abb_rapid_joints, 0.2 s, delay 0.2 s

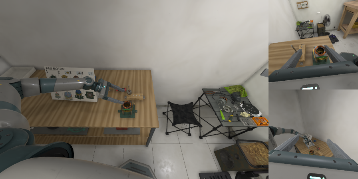R joints 21 38 36 125 -60 88 -4, 441 -310 1436, 35 93 -7, 89 -36 -27, 128. L joints 55 64 -88 100 -44 30 -84, 557 234 1014, 23 -80 -55, -96 -27 0, 105. Torso joints 923. Base. Head 16 49. Camera 127 21 1645, 63 17 -76, 27 -96 0
T_ROB_R: MoveAbsJ [21.2,38.5,35.9,125.2,-60.1,87.6,-3.8], vmax, fine, tool0;
T_ROB_R: g_MoveTo 128.0;
T_ROB_L: MoveAbsJ [55.3,64.0,-88.2,99.7,-44.4,30.1,-84.4], vmax, fine, tool0;
T_ROB_L: g_MoveTo 104.6;
Set_torso [923.4];
Set_base [0.0,0.0,0.0];
Set_head [15.5,49.4];

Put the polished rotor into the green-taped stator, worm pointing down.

T_ROB_R: MoveAbsJ [21.3,38.6,35.9,125.2,-60.0,87.5,-3.7], vmax, fine, tool0;
T_ROB_L: MoveAbsJ [62.6,54.3,-87.8,81.6,-43.3,41.1,-83.1], vmax, fine, tool0;
Set_torso [922.5];
Set_head [15.6,49.4];
